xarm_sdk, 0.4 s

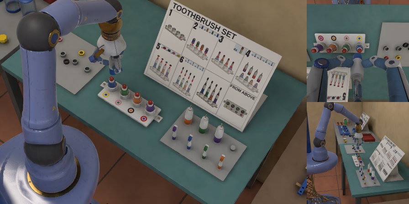R 450 81 996, 0 0 -100, 50 87 0, 19, tips 0 -19 132, 15 9 132, -15 8 132. Base. Camera -285 -560 2186, 48 31 -82, 58 -81 4
arm.set_servo_cartesian([449.6, 81.4, 996.2, -179.8, -0.2, 150.1])
arm.set_gripper_position(115)
arm.move_thumb(0.0, -18.9, 131.8)
arm.move_index(14.6, 8.7, 131.8)
arm.move_middle(-14.7, 8.2, 132.2)
base.move(0.0, 0.0, 0.0)

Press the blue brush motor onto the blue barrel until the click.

arm.set_servo_cartesian([448.5, 88.7, 970.6, -179.8, -0.3, 149.6])
arm.set_gripper_position(26)
arm.move_thumb(0.0, -4.0, 121.5)
arm.move_index(-5.0, -2.5, 115.4)
arm.move_middle(5.9, -3.7, 114.8)
base.move(0.0, 0.1, 0.0)
